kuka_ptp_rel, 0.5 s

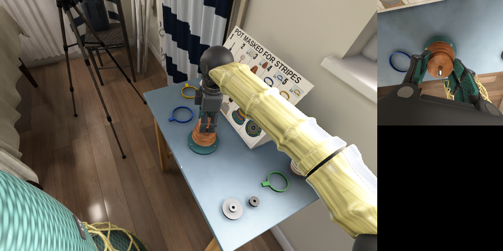R joints 101 23 88 105 101 90 -61, 654 76 881, -1 -1 -100, -60 -80 1, 52. Torso joints 470. Camera 314 -225 1413, 41 47 -78, 79 -61 4

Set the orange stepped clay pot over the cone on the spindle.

GRIP(72.3)
